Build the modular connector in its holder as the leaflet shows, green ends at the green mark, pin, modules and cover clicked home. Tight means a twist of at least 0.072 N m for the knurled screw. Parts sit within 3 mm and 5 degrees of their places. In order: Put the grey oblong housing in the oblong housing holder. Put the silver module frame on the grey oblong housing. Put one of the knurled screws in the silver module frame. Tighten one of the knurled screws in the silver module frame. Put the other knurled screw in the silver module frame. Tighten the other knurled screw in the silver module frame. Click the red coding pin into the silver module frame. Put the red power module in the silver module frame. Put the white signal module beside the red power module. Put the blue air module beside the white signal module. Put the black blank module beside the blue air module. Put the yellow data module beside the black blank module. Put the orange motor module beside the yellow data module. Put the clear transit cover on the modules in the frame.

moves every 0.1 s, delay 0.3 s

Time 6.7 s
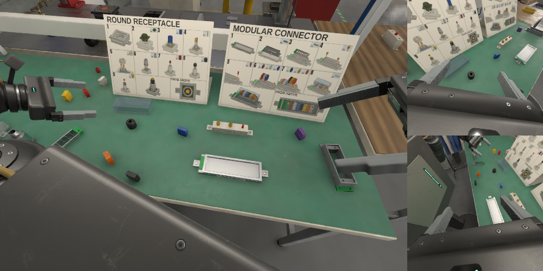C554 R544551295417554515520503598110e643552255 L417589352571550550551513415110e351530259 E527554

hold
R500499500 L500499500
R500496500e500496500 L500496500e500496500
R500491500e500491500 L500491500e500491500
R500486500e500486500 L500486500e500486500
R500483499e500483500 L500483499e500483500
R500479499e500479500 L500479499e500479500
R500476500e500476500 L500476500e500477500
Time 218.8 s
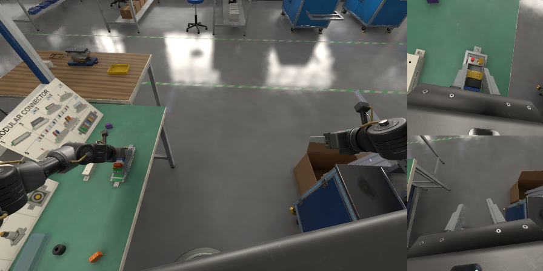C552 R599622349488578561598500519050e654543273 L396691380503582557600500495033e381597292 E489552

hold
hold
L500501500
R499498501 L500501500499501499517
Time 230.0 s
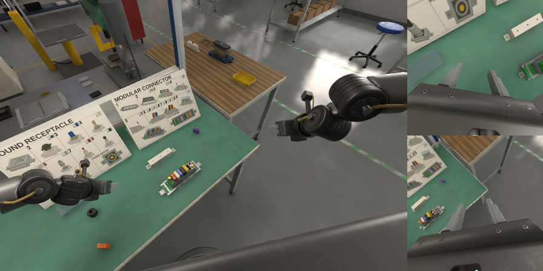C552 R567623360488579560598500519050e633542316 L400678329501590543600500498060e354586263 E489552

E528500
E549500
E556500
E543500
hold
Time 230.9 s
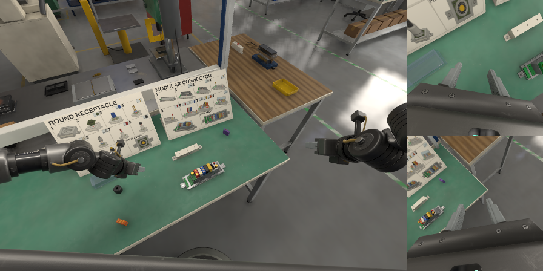C552 R594623341503579561600500495050e648542282 L425678350511590542597500475060e365586297 E503552

hold
L497501486
L494502471
L491503458
L490504452
L490504448
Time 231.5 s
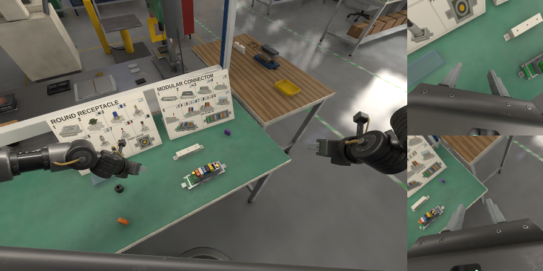C552 R595623340503579561600500494050e648542280 L425679346511590542597500474060e362586294 E503552

L490505448
L490505450
L490505453501500500500
L492507459
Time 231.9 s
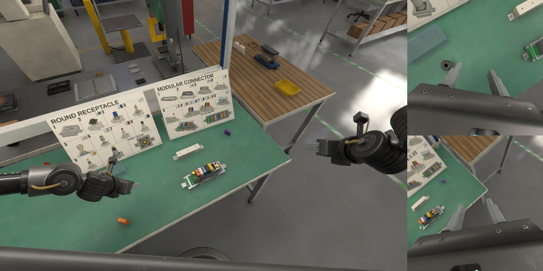C552 R595623340503579561600500494050e648542281 L422680329511590542597500474060e357586285 E503552

L493510465e495504480
L494514476
L497517486
L499512495
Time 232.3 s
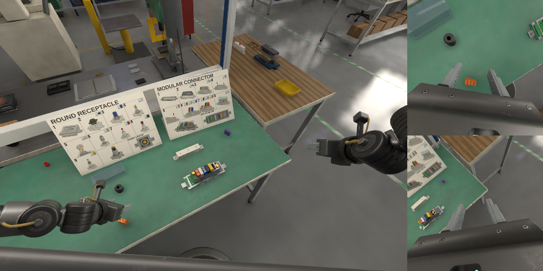C552 R595623340503579561600500494050e648542281 L418682309511590542597500474060e351586271 E503552

L500504499
hold
hold
L500509500500500500486
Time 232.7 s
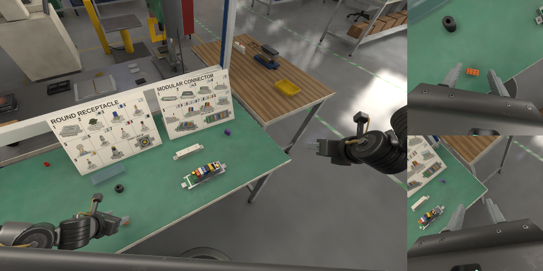C552 R595623340503579561600500494050e648542281 L416688301511590543597500474060e351589267 E503552

L500518500
L501521500
L500518500
L500515499500501499500
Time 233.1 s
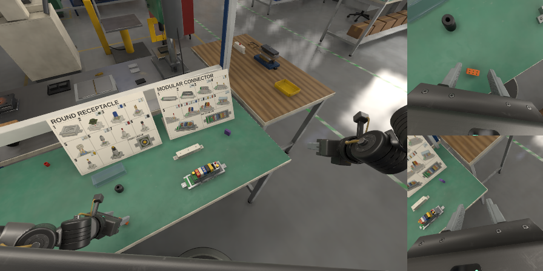C552 R595623340503579561600500494050e648542281 L416691301511590542597500474056e352590267 E503552

L500513499
hold
L500502500
hold
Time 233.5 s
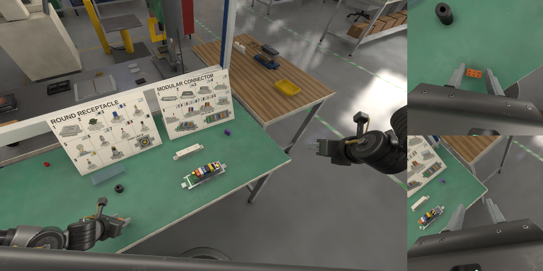C552 R595623340503579561600500494050e648542281 L416699301512590542596499473046e355596268 E503552

L500500500500500501460
L500500500500500500460
L500500500500500500460
L499500500500500500464
hold
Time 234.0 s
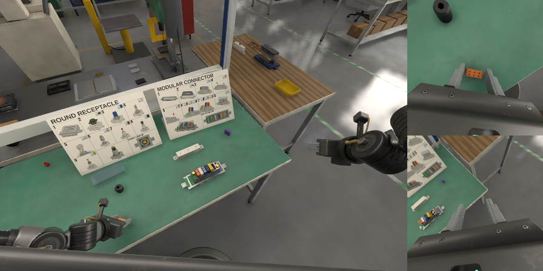C552 R595623340503579561600500494050e648542281 L416699301512590542596500473046e355596268 E503552

hold
L500496500
L500491500
L500484500
L501477500
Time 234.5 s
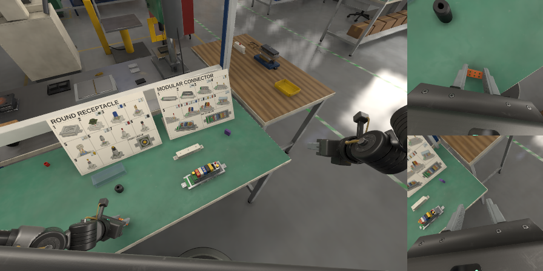C552 R595623340503579561600500494050e648542281 L416699301512590542596500473033e355596268 E503552

L500479500
L500489500
hold
hold
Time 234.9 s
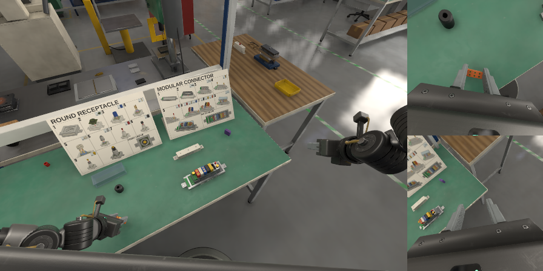C552 R595623340503579561600500494050e648542281 L416692301512590542596500473033e353592267 E503552

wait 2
L502486500
L506473503
L518471511500504500500
L530477519499508500500e507497525
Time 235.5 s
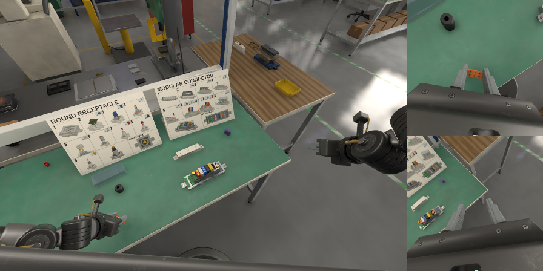C552 R595623340503579561600500494050e648542281 L416690301512590542596500473033e352590267 E503552

L540486525499511500500e516505538
L545494528500512500500
L547499529500512500500
L546500528500511500500
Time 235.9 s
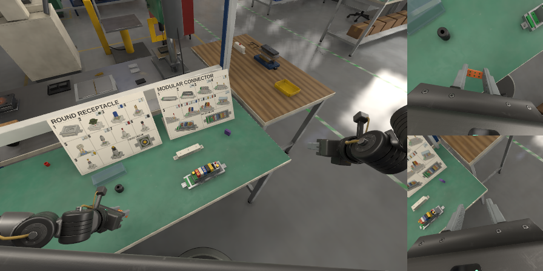C552 R595623340503579561600500494050e648542281 L425679307515590541594500466033e354588276 E503552

L547500528500511500500
L547500528499512500500
L547500528499512501500e542504544
L547500528500511501500e541502540
